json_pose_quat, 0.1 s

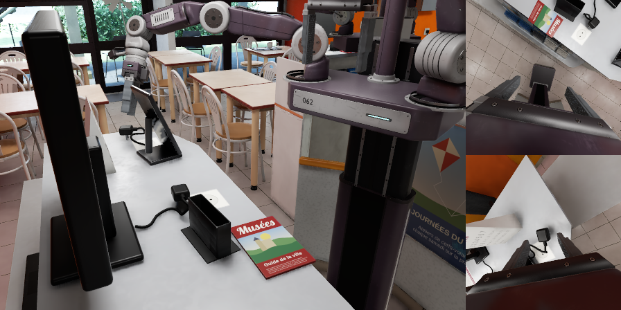R 465 -576 88, 40 20 -89, -60 -69 -42, 67. L 341 52 301, 0 0 -100, 0 -100 0, 110. Camera 1001 427 434, -64 -64 -42, -71 71 -1
{"right": {"position": [0.465, -0.576, 0.088], "rotation": [0.171, -0.905, 0.358, -0.154], "gripper": 0.067}, "left": {"position": [0.341, 0.052, 0.301], "rotation": [0.001, -1.000, 0.000, 0.001], "gripper": 0.110}}

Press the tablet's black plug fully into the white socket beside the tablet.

{"right": {"position": [0.464, -0.575, 0.089]}, "left": {"position": [0.340, 0.052, 0.301], "rotation": [0.000, -1.000, 0.000, 0.000]}}
